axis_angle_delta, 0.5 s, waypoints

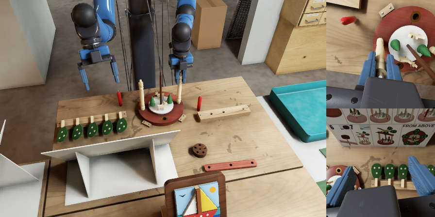R 607 -379 1179, 43 0 -90, 0 -100 0, 94. L 531 -35 1031, 8 -2 -100, -19 -98 0, 19. Base. Camera 1321 -444 1735, -65 27 -71, 38 92 0

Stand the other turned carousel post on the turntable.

right position: 0.0 0.0 0.0
left position: 0.1 0.0 -1.1; gripper: 0.0
base: 0.0 0.0 0.0
